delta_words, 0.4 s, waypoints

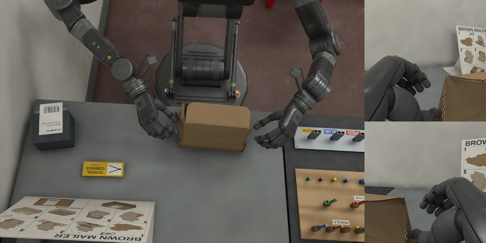R -1 999 439, 74 60 -29, -8 -35 -93, 35, tips 15 22 125, 21 72 125, 4 72 125, -12 73 122, -27 74 109. L 262 999 417, -79 60 -15, 8 35 93, 35, tips 15 -22 125, 21 -72 125, 4 -72 125, -12 -72 122, -27 -75 109. Base. Camera 1920, 3 91 41, 100 -3 0

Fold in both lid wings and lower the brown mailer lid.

R right 38 down 3 away 14 tipnear 1 close 1t500500500m500499500r500500500l500500500 L left 35 down 2 away 19 tipaway 0 close 1t500500500i500500500m500501500r500501500l500500500 B500500500
